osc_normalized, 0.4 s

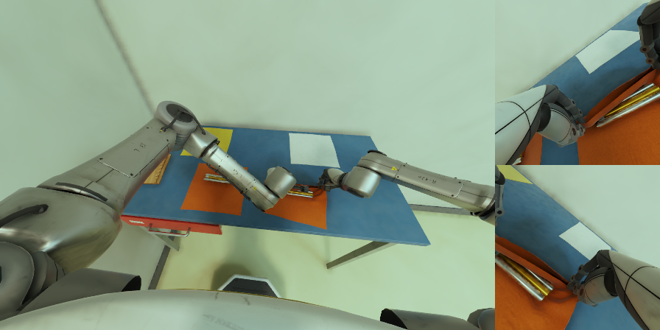R 553 -287 169, 0 0 -100, 100 5 0, 0, tips 20 59 129, 29 59 136, 5 52 133, -11 52 131. L 531 -76 172, -1 -1 -100, -100 -5 1, 0, tips 18 -47 132, 25 -61 135, 7 -59 134, -11 -57 131. Base. Head 6 50. Camera 133 5 795, 64 7 -77, 11 -99 0

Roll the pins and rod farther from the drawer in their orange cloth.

[0.031, 0.008, 0.051, 0.003, 0.001, -0.013, 1.00, 0.000, 0.000, 0.000, 0.000, 0.000, 0.000, 0.000, 0.000, 0.000, 0.000, 0.000, 0.000, 0.048, 0.003, 0.056, 0.006, -0.010, -0.019, 1.00, 0.003, -0.006, 0.001, 0.000, 0.000, 0.000, 0.000, 0.000, 0.000, 0.000, 0.000, 0.000, 0.000, 0.000, 0.000, 0.000, 0.000]
